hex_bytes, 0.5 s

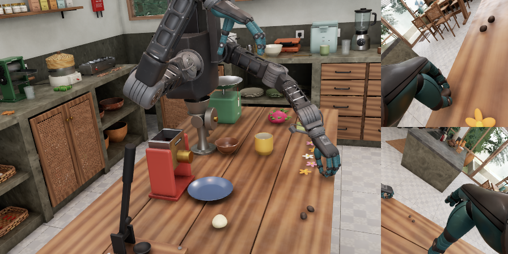R 124 167 1008, 0 100 0, 93 0 -38, 96, tips 15 -12 123, 21 106 124, 4 106 125, -13 107 122. L 446 683 1208, 1 100 -4, -41 4 91, 17, tips 15 -31 125, 21 -63 125, 4 -62 125, -12 -57 122. Base. Camera 1548, -3 35 93, 100 9 0

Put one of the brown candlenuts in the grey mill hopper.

80080080080080080000080080080080080080080080080080080080096796B4507DA82FAD2FE6800800800800800800800800800800800800800800800
